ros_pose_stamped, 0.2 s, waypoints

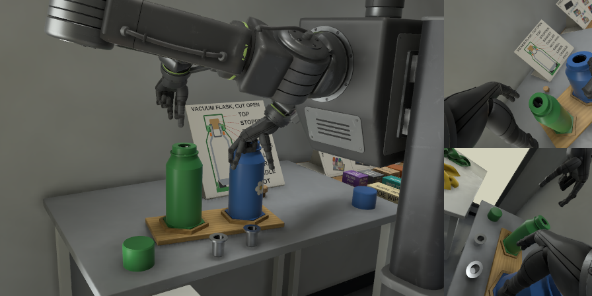R 337 27 190, 0 -1 -100, 65 76 -1, 78, tips 12 -6 105, 20 85 106, 5 85 105, -9 34 53, -19 34 47. L 437 176 300, 1 0 -100, -92 40 -1, 77, tips 13 5 104, 20 -84 105, 5 -85 105, -8 -35 53, -19 -34 48. Base. Camera -402 738 501, 74 -62 -26, -63 -77 3
right_pose: {position: {x: 0.3367, y: 0.0267, z: 0.1899}, orientation: {x: -0.347, y: -0.938, z: 0.005, w: 0.001}}
right_gripper: {position: 0.0780}
right_thumb: {thumb_x: 0.0121, thumb_y: -0.0059, thumb_z: 0.1046}
right_index: {index_x: 0.0197, index_y: 0.0847, index_z: 0.1058}
right_middle: {middle_x: 0.0050, middle_y: 0.0847, middle_z: 0.1052}
right_ring: {ring_x: -0.0088, ring_y: 0.0342, ring_z: 0.0534}
right_little: {little_x: -0.0186, little_y: 0.0337, little_z: 0.0475}
left_pose: {position: {x: 0.4369, y: 0.1757, z: 0.2998}, orientation: {x: -0.548, y: 0.836, z: -0.003, w: 0.004}}
left_gripper: {position: 0.0772}
left_thumb: {thumb_x: 0.0127, thumb_y: 0.0053, thumb_z: 0.1042}
left_index: {index_x: 0.0201, index_y: -0.0840, index_z: 0.1053}
left_middle: {middle_x: 0.0054, middle_y: -0.0852, middle_z: 0.1052}
left_ring: {ring_x: -0.0081, ring_y: -0.0353, ring_z: 0.0532}
left_little: {little_x: -0.0185, little_y: -0.0337, little_z: 0.0481}
base: {forward: 0.0000, left: 0.0000, turn_left: 0.000}

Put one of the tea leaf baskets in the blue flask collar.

right_pose: {position: {x: 0.3094, y: 0.0441, z: 0.1073}, orientation: {x: -0.330, y: -0.944, z: 0.001, w: 0.000}}
right_gripper: {position: 0.0750}
right_thumb: {thumb_x: 0.0129, thumb_y: -0.0066, thumb_z: 0.1043}
right_index: {index_x: 0.0194, index_y: 0.0836, index_z: 0.1048}
right_middle: {middle_x: 0.0051, middle_y: 0.0835, middle_z: 0.1053}
right_ring: {ring_x: -0.0088, ring_y: 0.0342, ring_z: 0.0554}
right_little: {little_x: -0.0185, little_y: 0.0337, little_z: 0.0485}
left_pose: {position: {x: 0.4365, y: 0.1760, z: 0.3013}, orientation: {x: -0.550, y: 0.835, z: 0.000, w: 0.003}}
left_gripper: {position: 0.0766}
left_thumb: {thumb_x: 0.0131, thumb_y: 0.0052, thumb_z: 0.1040}
left_index: {index_x: 0.0202, index_y: -0.0841, index_z: 0.1050}
left_middle: {middle_x: 0.0052, middle_y: -0.0834, middle_z: 0.1053}
left_ring: {ring_x: -0.0081, ring_y: -0.0333, ring_z: 0.0552}
left_little: {little_x: -0.0175, little_y: -0.0327, little_z: 0.0501}
base: {forward: 0.0000, left: -0.0001, turn_left: 0.000}
